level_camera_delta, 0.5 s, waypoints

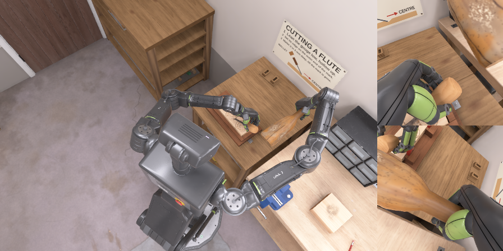R 524 1202 589, 19 93 -31, -49 37 79, 0, tips 13 47 120, 21 43 123, 4 47 123, -12 47 122, -27 47 108. L 296 1297 583, 17 90 -41, -87 -6 -49, 32, tips 16 -21 124, 21 -69 125, 4 -68 125, -12 -63 122, -27 -64 109. Base. Camera 2278, -2 91 42, 100 2 0

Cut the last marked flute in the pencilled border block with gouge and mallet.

R514492484497493503500t513535478i497471479m501490494r500501500l500500500 L498500502500499500485t504462486i499522492m500510496r500505498l500500500 B500500500
